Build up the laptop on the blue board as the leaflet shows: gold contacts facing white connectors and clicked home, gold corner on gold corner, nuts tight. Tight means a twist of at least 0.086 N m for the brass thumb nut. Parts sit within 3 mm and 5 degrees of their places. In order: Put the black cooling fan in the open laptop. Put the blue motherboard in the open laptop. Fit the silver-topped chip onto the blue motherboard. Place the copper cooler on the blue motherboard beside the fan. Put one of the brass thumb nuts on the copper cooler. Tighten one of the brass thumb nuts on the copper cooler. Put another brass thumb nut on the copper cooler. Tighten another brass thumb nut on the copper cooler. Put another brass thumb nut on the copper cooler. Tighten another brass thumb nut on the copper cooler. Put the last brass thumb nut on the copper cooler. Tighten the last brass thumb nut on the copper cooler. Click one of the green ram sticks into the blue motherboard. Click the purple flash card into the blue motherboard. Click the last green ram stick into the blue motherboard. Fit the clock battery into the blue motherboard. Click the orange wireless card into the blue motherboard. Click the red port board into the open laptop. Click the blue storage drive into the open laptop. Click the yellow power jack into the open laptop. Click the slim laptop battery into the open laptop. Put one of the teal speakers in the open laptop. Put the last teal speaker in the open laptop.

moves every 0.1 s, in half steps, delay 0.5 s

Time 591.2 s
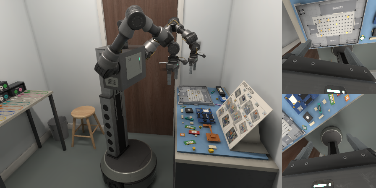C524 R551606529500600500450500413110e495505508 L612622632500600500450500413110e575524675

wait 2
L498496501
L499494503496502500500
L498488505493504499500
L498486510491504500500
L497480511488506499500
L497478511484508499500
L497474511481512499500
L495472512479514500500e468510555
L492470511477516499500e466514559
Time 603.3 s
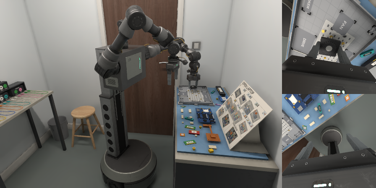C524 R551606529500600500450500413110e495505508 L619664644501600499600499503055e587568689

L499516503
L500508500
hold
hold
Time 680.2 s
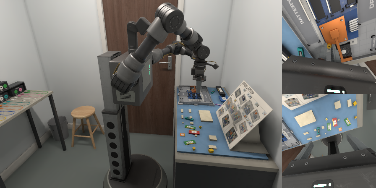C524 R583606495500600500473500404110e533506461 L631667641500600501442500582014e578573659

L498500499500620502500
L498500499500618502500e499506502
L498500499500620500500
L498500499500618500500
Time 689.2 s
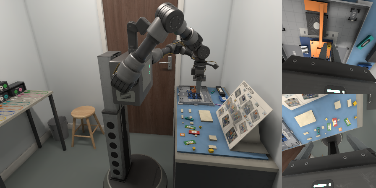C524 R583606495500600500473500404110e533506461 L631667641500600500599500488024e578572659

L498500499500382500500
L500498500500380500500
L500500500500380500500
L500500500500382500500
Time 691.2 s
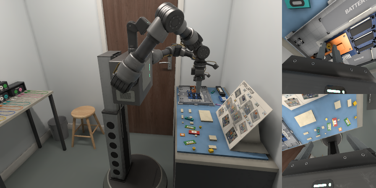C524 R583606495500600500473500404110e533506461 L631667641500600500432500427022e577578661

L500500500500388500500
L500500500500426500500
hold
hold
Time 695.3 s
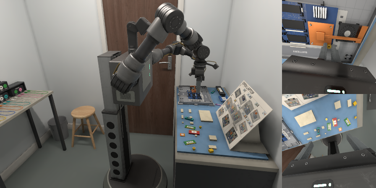C524 R583606495500600500473500404110e533506461 L631667641500600500539500592014e578573659

R494510493500506500500 L498498500500500500516
R488522486500514500500
R482536476500526500500
R476548469500534500500
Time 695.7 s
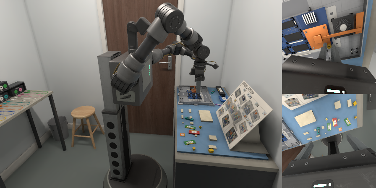C524 R583606495500600500473500404110e533506461 L631667641500600500560500580015e578573659

R470564460500544500500e529534442 L501496498
R464576453500552500500e538552421 L501492498500496500500
R461584448500556500500e540566412 L502484491500492500500
R460588444500558500500e538576412 L504480483500488500500
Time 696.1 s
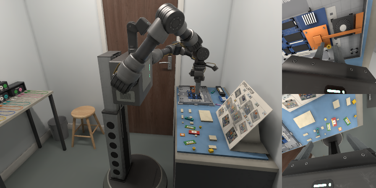C524 R581610493500600500465500407110e534508458 L631667641500600500560500580031e578573660

R458588444500560500500e533574422 L508480465500478500500
R458588444500560500500e530578427 L513488445500464500500
R461584448500558500500e523580433 L519496423500450500500
R461582450500556500500e518588432 L525500408500438500500
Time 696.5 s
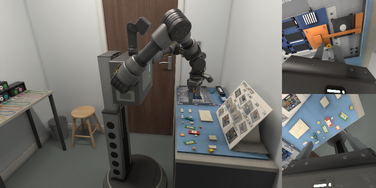C524 R575622486500600500439500421110e539513448 L631666641500600500559500581031e578573659

R466572455500550500500e512584439 L528502394500428500500
R470560462500540500500e507566453 L530500386500422500500
R478544470500530500500e503544470 L529502384500420500500
R483532481498522500500e502538475 L529502384500420500500e553500413
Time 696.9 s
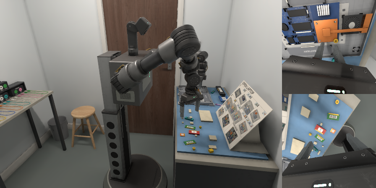C524 R566642474500600500410500456110e547533429 L634663631501600500538500592031e582572655

R491518490500514500500e501534479 L530502386500420500500e543500405
R494510493e498524484 L529502384500420500500e540500400
R497504497500502500500e500512492 L529502382498420500500e537502396
Re501506498 L529500384500422500500
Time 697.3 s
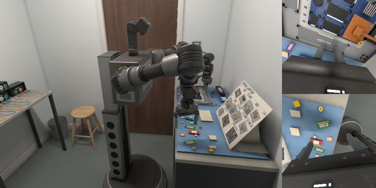C524 R560654466500600500401500484110e548546419 L640663609500600500488500599031e592573641

R500498502 L530500386500422498500e526510393
L527502391500426500500e519508391
L524502406500434500500
L521502419500444500500
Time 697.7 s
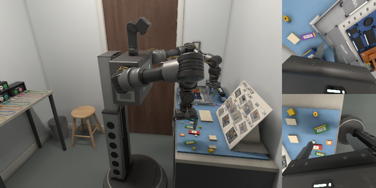C524 R559657464500600500400500490110e548551415 L645664586500600500438500579031e601573621

L516506439500458498500
L510510458500470498500
L507510480500484500500
L502510493500494500500
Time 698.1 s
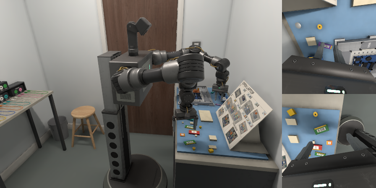C524 R559657464500600500400500490110e548552415 L651664564499600500408499539031e605575599

L500508498
hold
hold
hold
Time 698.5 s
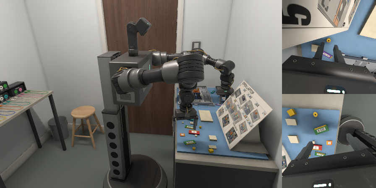C524 R559657464500600500400500490110e548552415 L653666555500600500401500516031e605579587

hold
L500516500
L500532498
L500538498
L501530498
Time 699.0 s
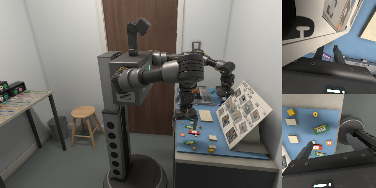C524 R559657464500600500400500490110e548552415 L653667555500600500401500516031e605580587

L500518500
L500510500
hold
hold
hold
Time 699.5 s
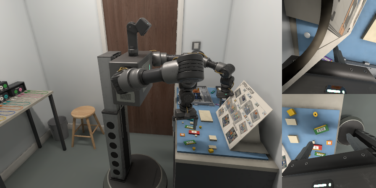C524 R559657464500600500400500490110e548552415 L653672554500600500401500516031e605584585

hold
hold
L498500500500500500481
hold
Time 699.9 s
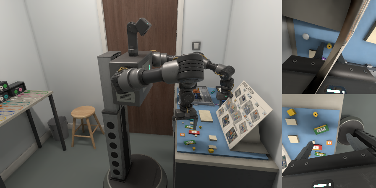C524 R559657464500600500400500490110e548552415 L653674554500600500401500516031e605585585

hold
hold
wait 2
L500500500500500500496
hold
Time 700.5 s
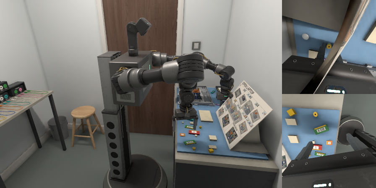C524 R559657464500600500400500490110e548552415 L653674554500600500401500516015e605585585

hold
L500496500500498500500
L500490500
L500474500
L498460500500498500500
L494446510500490500500e504452526
L487440524500480500500e500444543
L475452549500462500500e498446577
L464472571500444500500e494466596
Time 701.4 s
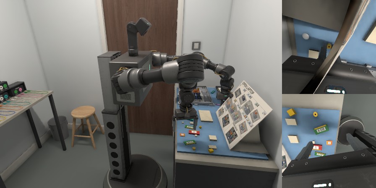C524 R559657464500600500400500490110e548552415 L653674554500600500401500515015e605584585

L456488589500430502500e488476612
L451496594499424502500e482486613
L449498597498420500500e475484611
L447498597500418500500e469492610
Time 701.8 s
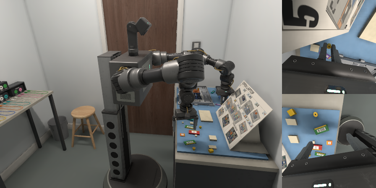C524 R559657464500600500400500490110e548551415 L652663557500600500400500506015e605574594

L449498597500418502500e464498605
L448498599500418502500e459496601
L450500599500420500500e452492598
L450498599500420500500e447498595
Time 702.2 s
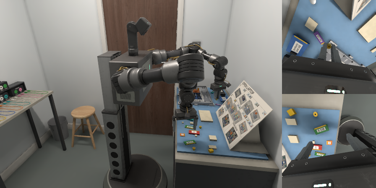C524 R559657464500600500400500490110e548551415 L643660574500600500409500460015e601570617

L450498599500418502500e444510592
L449498597500418502500e439514589
L452498592500422500500e437514581
L453500587500428500500e435512573
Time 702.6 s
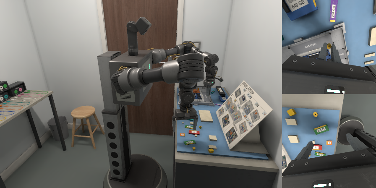C524 R559657464500600500400500490110e548552415 L633660594500600500444500417015e593569638

L460500573500440500500e446510556
L469502559500450502500
L481506540500466502500
R500502498 L486514526500478502500
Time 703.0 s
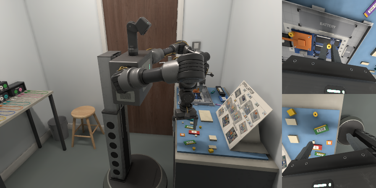C524 R559657464500600500400500490110e548552415 L623660613500600500497500400015e581571656

L495516512502490500500
L499512504
L500506500
hold
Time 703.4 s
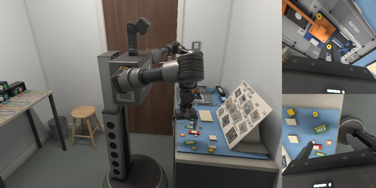C524 R559657464500600500400500490110e548551415 L616660627500600500536500407015e572573665

hold
L500500500
hold
R500500500
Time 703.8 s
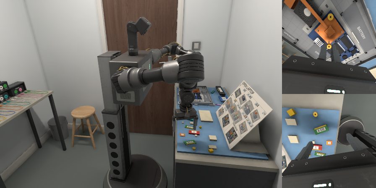C524 R559657464500600500400500490110e548552415 L615663630500600500542500409015e571574666

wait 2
L498510500
L498518500
L500520500
L502514500
L500510500
hold
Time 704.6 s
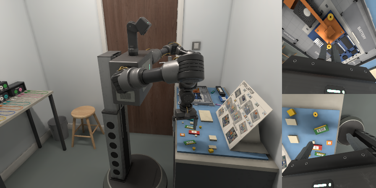C524 R559657464500600500400500490110e548552415 L615663630500600500542500409015e571575666

hold
L500504500
hold
hold
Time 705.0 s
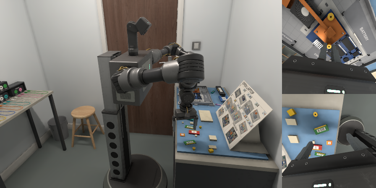C524 R559657464500600500400500490110e548552415 L615667630500600500542501409014e572576666

hold
L500504500498546500505
L500504500498590500500
L500504500500618500500e500492500
L500504500500622500500
L500504500500622500500
L500504498500622500500
